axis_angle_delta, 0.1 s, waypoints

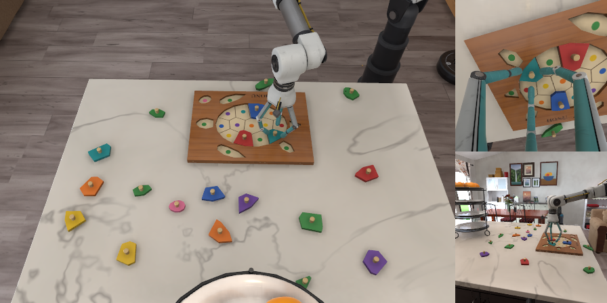R 188 -757 46, -2 0 -100, -97 -23 2, 43, tips 0 -28 199, 24 14 199, -25 15 199. Base. Camera 801 -1309 1013, -51 31 -80, 52 85 0

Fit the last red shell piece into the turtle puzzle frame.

position: 4.2 2.6 2.2; rotation: 0.00 0.00 1.00 19.9; gripper: 5.0; thumb: 0.0 -0.3 0.1; index: 0.4 0.2 0.0; middle: -0.3 0.2 0.1
base: 0.1 0.0 0.0
